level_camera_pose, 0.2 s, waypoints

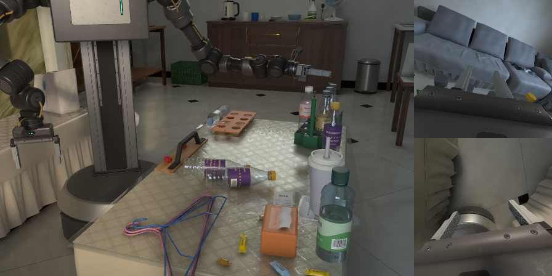R -542 484 1134, 0 100 0, -97 0 -24, 110. L 489 291 1573, 92 7 -40, -39 -13 -91, 46. Base. Camera 584, 0 34 94, 100 1 0
R364621533500600500403500476110 L622573643592507460461487409046 B500500500

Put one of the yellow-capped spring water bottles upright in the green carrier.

L616573631589520458461482410046
